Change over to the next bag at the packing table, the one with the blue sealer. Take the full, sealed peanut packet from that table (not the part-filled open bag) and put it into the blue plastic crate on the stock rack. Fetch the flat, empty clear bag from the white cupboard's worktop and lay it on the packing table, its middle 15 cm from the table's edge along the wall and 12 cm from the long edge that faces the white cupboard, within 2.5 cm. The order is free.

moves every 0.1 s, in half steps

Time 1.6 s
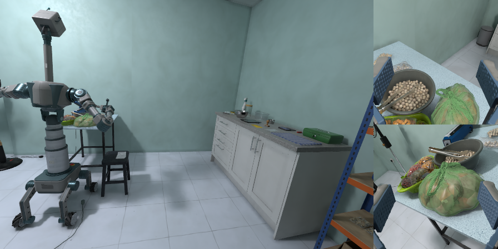C515 R271589673419507558557533575096e337606567 L169548689560507580580495440096e077567597

R500498498 L500498498
E493500
E476500
E450499
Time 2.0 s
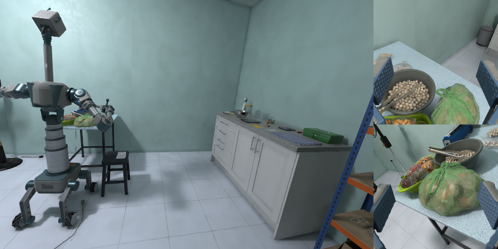C515 R271589673419507558557533575096e337606567 L169548689560507580580495440096e077567597

E421499
E393498
E368498
E349497
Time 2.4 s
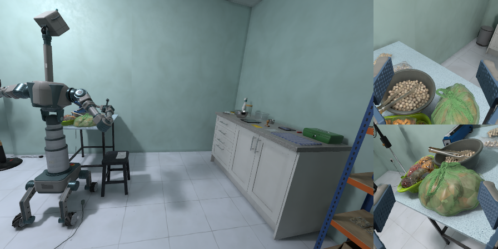C515 R271589673419507558557533575096e337606567 L169548689560507580580495440096e077567597

E336497
L501496497 E331497
E331497
E340497
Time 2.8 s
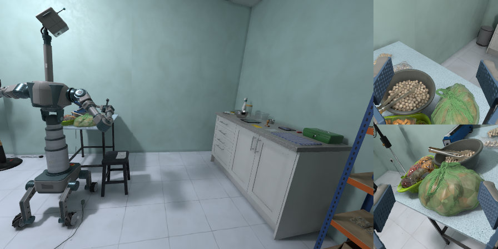C515 R271589673419507558557533575096e337606567 L169548689560507580580495440096e077567597

E355498
E376498
E402498
E432499
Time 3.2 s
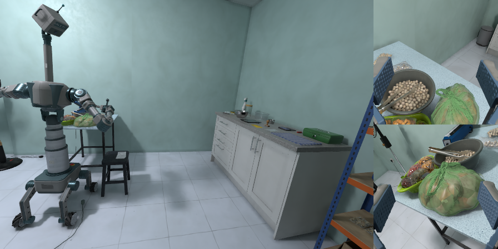C515 R271589673419507558557533575096e337606567 L169548689560507580580495440096e077567597

hold
hold
hold
hold
hold
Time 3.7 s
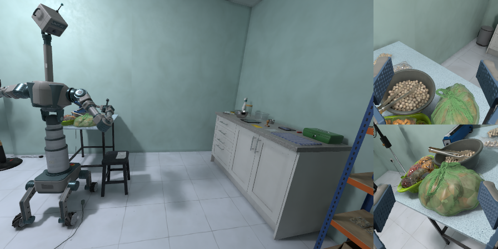C515 R271589673419507558557533575096e337606567 L169548689560507580580495440096e077567597

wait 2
E502500
E516499
E540499
E571498
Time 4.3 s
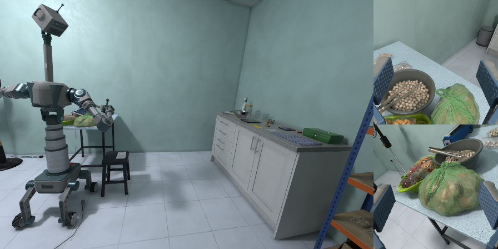C515 R271589673419507558557533575096e337606567 L169548689560507580580495440096e077567597

E600498
E626497
E646497
E659497
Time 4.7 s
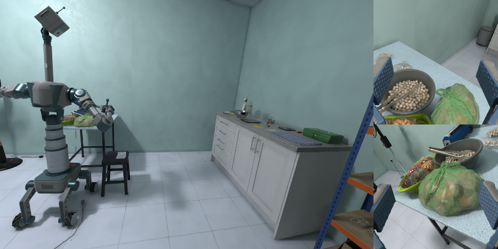C515 R271589673419507558557533575096e337606567 L169548689560507580580495440096e077567597

E665497
E663497
E654497
E637497
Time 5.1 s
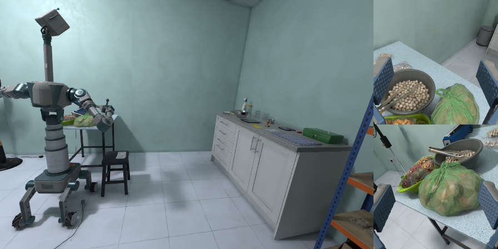C515 R271589673419507558557533575096e337606567 L169548689560507580580495440096e077567597

E613498
E584498
E551499
hold
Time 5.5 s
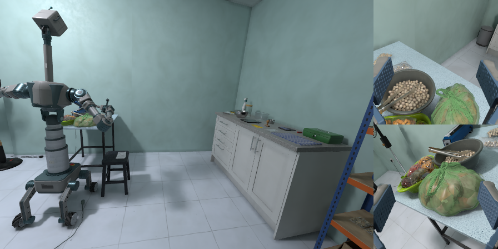C515 R271589673419507558557533575096e337606567 L169548689560507580580495440096e077567597

hold
hold
hold
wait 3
R500490498 L500490496e500490498
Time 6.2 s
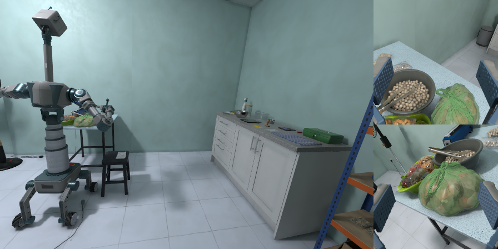C515 R271589673419507558557533575096e337606567 L169548689560507580580495440096e077567597

R500478498e492494502 L500478496e498470496
R502464496502500500500e488486503 L502462496502500500500e498454496
R502452496e492476504 L500450496e500448498
R500446498e498468508 L500446496e500448500
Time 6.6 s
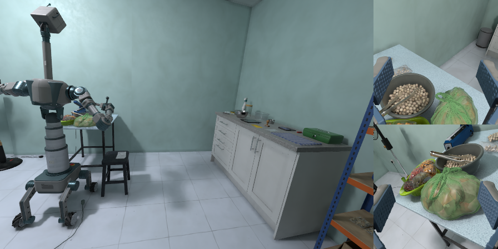C515 R271582673419506558557532575096e335603568 L169541689560506580580496440096e077558596

R500448498e500466508 L500448498e500450500
R500458498e498468504 L500458498e500456500
R502460498e496470504 L500460498e500458498
R502462498e496470502 L500462498e502460498
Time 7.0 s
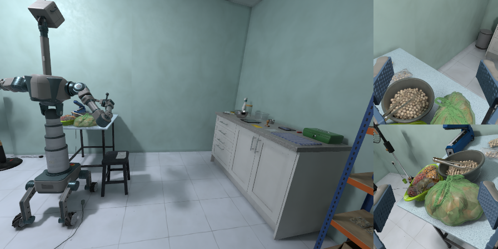C515 R271572673419506558557533575096e335596569 L169531689560507580580496440096e077548596

R500462498e496468502 L500460498e502460500
R500460498e496466504 L500460498e502460500
R500458498e496466504 L500458498e500456500
R500460498e496466502 L500462498e500456500
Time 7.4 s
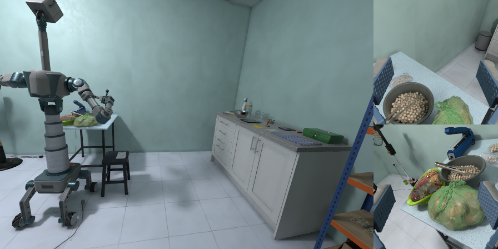C515 R271564673419506558557532575096e334589569 L169523689560507580580496440096e077539596

R500462498e494468502 L500462498e500458500
R500466498e492470500 L500466498e500460498
R502478498498500500500e488478499 L500478498e500466498
Re490490499 Le500482500
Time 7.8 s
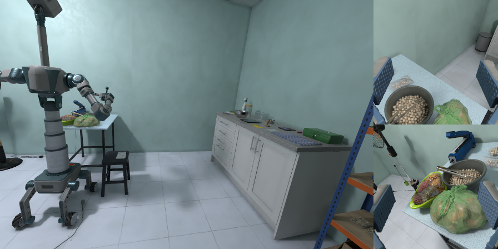C515 R271558673419507558557533575096e332583569 L168517689560507580580496440096e077530595

L502498498498500500500
hold
hold
R500496498
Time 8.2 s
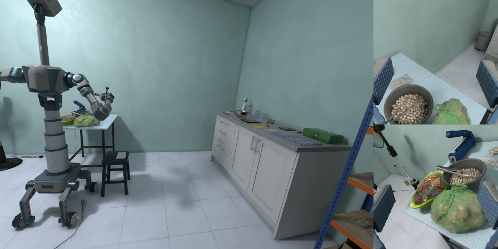C515 R271558673419507558557533575096e332583569 L169517689560508580580495440096e077530595

R498496500504500500500 L500496498
R496498502508502500500 L498502502498498500500
R494502508516504497500 L498512506494494502500
R487508515528504494500 L497520510490492505500
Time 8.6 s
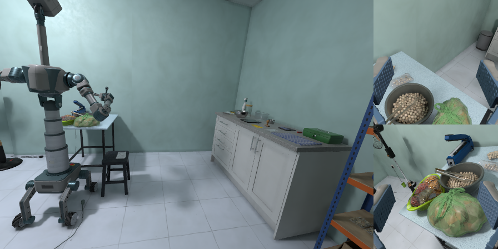C515 R270558674420504560558528576096e329585569 L168519690558510581581495442096e077530596

R481512521538506494500 L495526514488490505500
R477514525544508491500 L493536520484488507500
R474516530545510489500 L492544527481486509500
R470520536545512487500 L490548529477482509500
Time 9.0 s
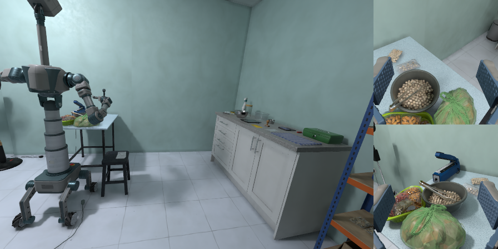C515 R265562680423490563564500577096e316595571 L167527695551522583586493450096e078533601

R465526544541512483500 L490552529475480510500
R455536555528516474500 L490552529477482509500
R449542559508518467500e483516547 L490552529477482509500
R455538553484516467500e499508552 L490550529475480510500
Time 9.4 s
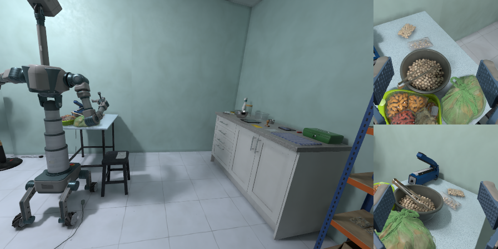C515 R255570692428489569569473567096e305601580 L164539702537540584593491463096e082537610

R468530540468516470500e491510557 L492550529475480512500
R478524531458514472500e474514564 L492550529477482511500
R483522525455512477500e464514574 L492552529477482509500
R487518523453510479500 L490550529477480509500
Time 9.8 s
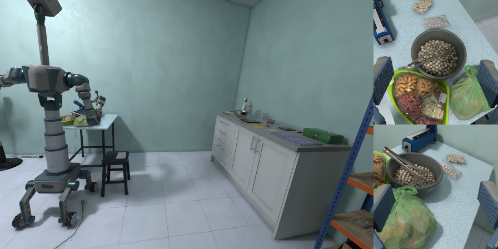C515 R249576700436523573570478568096e300604593 L162551709522557579597493478096e087540621

R489516519453510479500 L492550527477480509500
R489514517455508481500 L493548524477482509500
R489512515455506481500 L493542522479486509500
R491510513457506483500 L495532518484488507500
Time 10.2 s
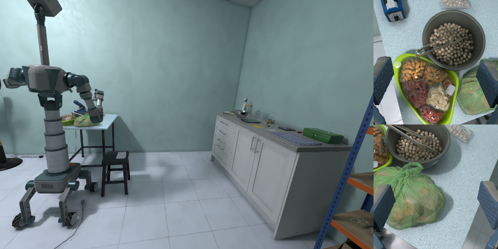C515 R246580705446554564572491569096e297602613 L160562715508571570600497491096e094542630

R492508508465504486500 L497522512488490505500
R494504504475502489500 L496514508492492504500
R498500500486502493500 L498508504494496502500
hold
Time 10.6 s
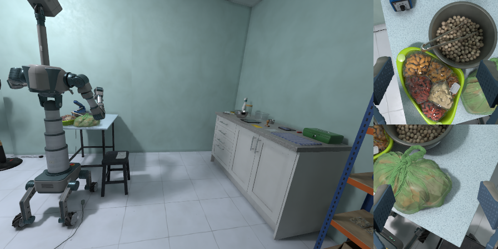C515 R245582707452570553574499568096e295599626 L159567717502576565600500497096e097543634

hold
hold
hold
hold
L502496496
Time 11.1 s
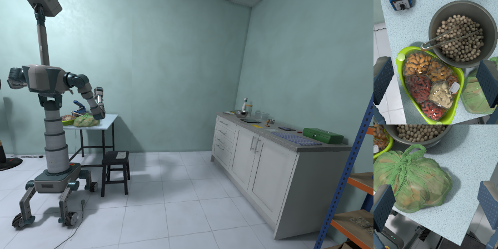C515 R245582706452570553574499568096e295599626 L159567717502576564600499497096e097543634

R502496498 L502494496
Re492502502
hold
hold
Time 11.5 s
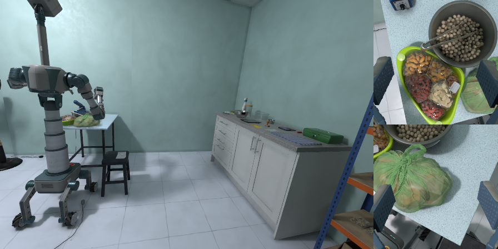C515 R245582706452571553574499568096e294599626 L159566717502576564600499497096e097543634

hold
B498506504
B494518513
B489532522
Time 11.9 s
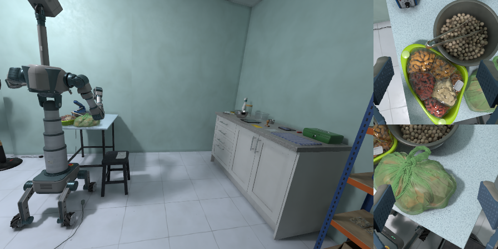C515 R240582706450570551572500569096e290599626 L154566714500577564600501500096e093543630

B484544530
L478500491502500498500 B481553536
R482492492500500498500 B480556539
B480552537
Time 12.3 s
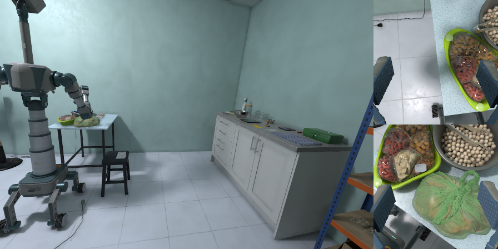C515 R201581695446571546564499577096e264599623 L115567694494576564599499511096e067543605

B482545533
R518500502 B487534526
L522492504 B492520516
B495506506
